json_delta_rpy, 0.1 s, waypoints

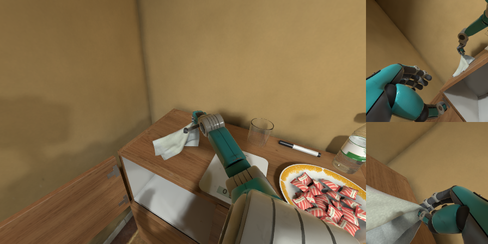R 312 -553 876, 35 -36 -87, 57 -65 50, 0, tips 9 31 79, 13 38 82, 3 39 82, -8 35 81, -18 36 72. L 290 -9 860, 8 -82 -56, -27 52 -81, 34, tips 10 -9 82, 14 -53 83, 2 -53 83, -8 -54 80, -18 -55 72. Head -60 33. Camera 90 -79 1223, 42 -73 -55, -87 -50 0

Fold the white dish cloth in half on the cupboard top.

{"right": {"position": {"x": 8.2, "y": -10.1, "z": -6.8}, "thumb": {"thumb_x": 2.7, "thumb_y": 8.2, "thumb_z": -3.8}, "index": {"index_x": 0.2, "index_y": -8.8, "index_z": -3.4}, "middle": {"middle_x": 0.6, "middle_y": -1.5, "middle_z": -1.0}, "ring": {"ring_x": 0.0, "ring_y": 0.8, "ring_z": 0.0}, "little": {"little_x": 0.1, "little_y": 0.9, "little_z": 0.0}}, "left": {"position": {"x": 0.0, "y": 0.8, "z": -0.4}, "rotation": {"roll": -0.3, "pitch": 0.1, "yaw": 0.5}, "grip": 0.53, "thumb": {"thumb_x": 0.1, "thumb_y": 0.1, "thumb_z": 0.0}, "index": {"index_x": 0.0, "index_y": 0.4, "index_z": 0.0}, "middle": {"middle_x": 0.0, "middle_y": -0.2, "middle_z": 0.0}, "ring": {"ring_x": 0.0, "ring_y": 0.4, "ring_z": 0.0}, "little": {"little_x": 0.0, "little_y": 0.1, "little_z": 0.0}}, "head": {"pan": 0.2, "tilt": 0.6}}
